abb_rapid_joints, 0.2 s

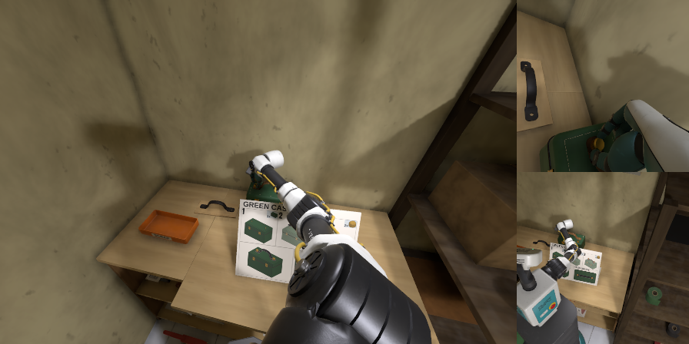R joints 25 49 57 46 -54 -4, 475 -662 946, 0 0 -100, 93 -36 0, 7, tips 15 31 125, 16 61 126, 7 45 63, -11 43 56, -22 42 51. Torso joints 451. Base. Head -54 37. Camera 43 -78 1568, 46 -65 -60, -81 -58 0
MoveAbsJ [25.0,49.3,56.7,46.0,-54.3,-4.4], vmax, fine, tool0;
g_MoveTo 6.9;
Set_thumb [15.5,31.2,124.5];
Set_index [16.4,61.5,126.1];
Set_middle [6.7,44.9,63.1];
Set_ring [-10.6,42.8,56.0];
Set_little [-22.2,42.1,50.6];
Set_torso [451.4];
Set_base [0.0,0.0,0.0];
Set_head [-54.5,36.7];

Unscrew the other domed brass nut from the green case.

MoveAbsJ [22.9,46.4,60.6,29.2,-56.2,21.1], vmax, fine, tool0;
g_MoveTo 12.5;
Set_thumb [15.5,26.3,124.0];
Set_index [16.4,67.0,125.6];
Set_middle [6.6,44.8,64.0];
Set_ring [-10.7,42.4,57.0];
Set_little [-21.7,42.1,50.4];
Set_base [0.1,0.0,0.0];
